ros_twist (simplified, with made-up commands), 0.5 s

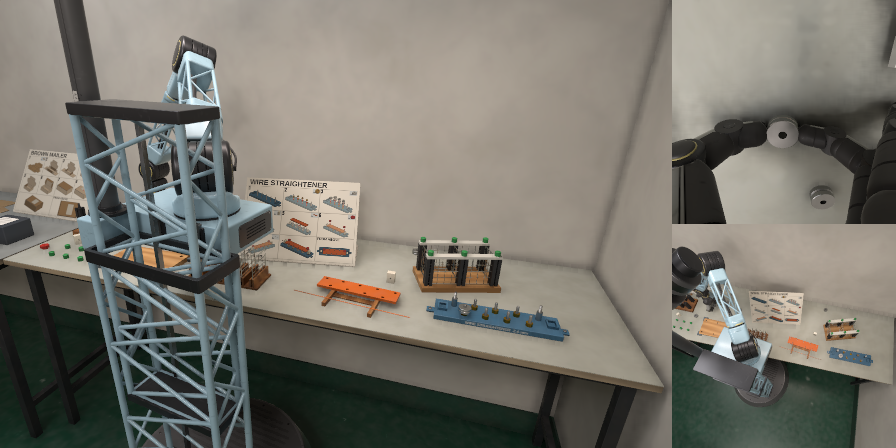R 402 550 5, 1 1 -100, 100 9 1, 29, tips 0 -29 157, 30 116 164, 0 24 159, -30 117 164. Base. Camera -694 -687 653, 85 38 -36, 41 -91 2

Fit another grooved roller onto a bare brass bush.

twist: {linear: {x: 0.000, y: 0.000, z: 0.028}, angular: {x: 0.00, y: 0.00, z: 0.00}}
gripper: {position: 0.014}
thumb: {thumb_x: 0.000, thumb_y: 0.003, thumb_z: 0.001}
index: {index_x: 0.000, index_y: -0.010, index_z: 0.007}
middle: {middle_x: 0.000, middle_y: -0.003, middle_z: 0.000}
ring: {ring_x: 0.000, ring_y: -0.015, ring_z: 0.010}
cmd_vel: {linear: {x: 0.000, y: 0.000}, angular: {z: 0.000}}
